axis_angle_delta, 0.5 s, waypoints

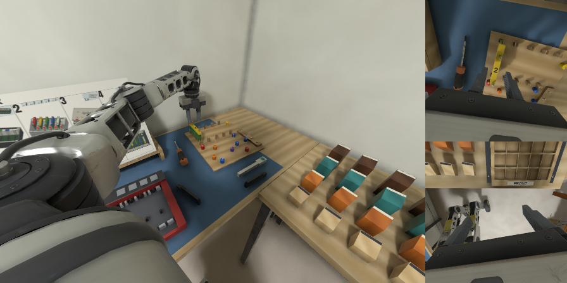R 294 -405 248, 0 0 -100, 0 -100 0, 110. L 522 524 121, 0 0 -100, 94 -33 0, 37. Base. Head 40 37. Camera 106 56 457, 61 51 -61, 64 -77 0

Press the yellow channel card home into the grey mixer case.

right position: 0.0 0.0 0.0
left position: -0.2 0.0 -2.0
base: 0.0 0.0 0.0
